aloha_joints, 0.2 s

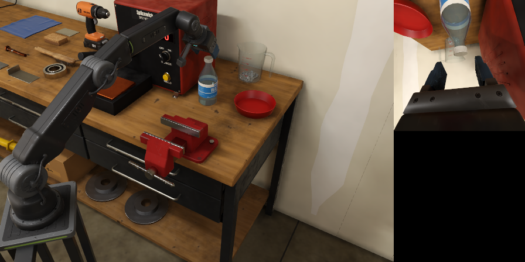R joints -38 53 32 6 56 -9, 580 404 232, 45 46 -77, -71 71 0, 61. Camera 277 -686 767, 19 76 -62, 97 -24 0
[-0.655, 0.926, 0.554, 0.104, 0.970, -0.159, 0.65]

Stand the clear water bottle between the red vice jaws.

[-0.660, 0.971, 0.495, 0.099, 0.983, -0.152, 0.61]
